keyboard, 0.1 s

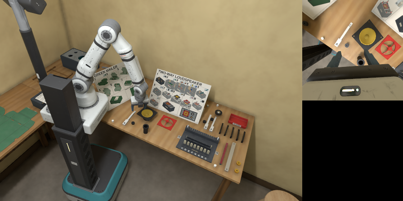R -32 1046 1046, -6 98 20, 97 1 25, 72. Base. Camera 2012, 3 68 73, 100 -5 0

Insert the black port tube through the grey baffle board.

> d12 f8 s14 e3
